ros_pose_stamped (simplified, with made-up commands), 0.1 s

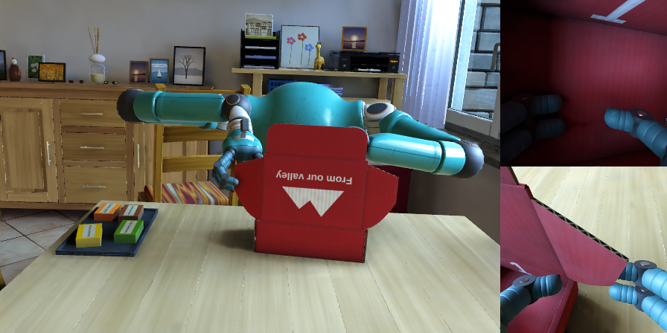R 600 -83 138, 73 26 -63, 34 -94 1, 41, tips 0 -28 129, 12 28 131, -12 31 131. L 531 69 10, 18 -28 -94, 1 -96 29, 36, tips 0 28 130, 12 -27 130, -12 -24 129. Base. Camera 1553 62 422, -96 -14 -24, -15 99 3
right_pose: {position: {x: 0.6002, y: -0.0827, z: 0.1384}, orientation: {x: -0.888, y: -0.160, z: -0.426, w: 0.068}}
right_gripper: {position: 0.0406}
right_thumb: {thumb_x: 0.0000, thumb_y: -0.0281, thumb_z: 0.1293}
right_index: {index_x: 0.0115, index_y: 0.0285, index_z: 0.1307}
right_middle: {middle_x: -0.0115, middle_y: 0.0308, middle_z: 0.1307}
left_pose: {position: {x: 0.5308, y: 0.0686, z: 0.0105}, orientation: {x: 0.986, y: 0.018, z: 0.087, w: 0.144}}
left_gripper: {position: 0.0364}
left_thumb: {thumb_x: 0.0000, thumb_y: 0.0277, thumb_z: 0.1296}
left_index: {index_x: 0.0115, index_y: -0.0273, index_z: 0.1304}
left_middle: {middle_x: -0.0115, middle_y: -0.0244, middle_z: 0.1289}
base: {forward: 0.0000, left: 0.0000, turn_left: 0.000}

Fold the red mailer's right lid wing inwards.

right_pose: {position: {x: 0.5784, y: -0.0665, z: 0.1374}, orientation: {x: -0.899, y: -0.166, z: -0.400, w: 0.066}}
right_gripper: {position: 0.0373}
right_thumb: {thumb_x: 0.0000, thumb_y: -0.0284, thumb_z: 0.1292}
right_index: {index_x: 0.0115, index_y: 0.0265, index_z: 0.1306}
right_middle: {middle_x: -0.0115, middle_y: 0.0266, middle_z: 0.1302}
left_pose: {position: {x: 0.5302, y: 0.0679, z: -0.0013}, orientation: {x: 0.984, y: 0.019, z: 0.087, w: 0.153}}
left_gripper: {position: 0.0416}
left_thumb: {thumb_x: 0.0000, thumb_y: 0.0275, thumb_z: 0.1296}
left_index: {index_x: 0.0115, index_y: -0.0275, index_z: 0.1303}
left_middle: {middle_x: -0.0115, middle_y: -0.0346, middle_z: 0.1366}
base: {forward: -0.0001, left: -0.0001, turn_left: 0.000}
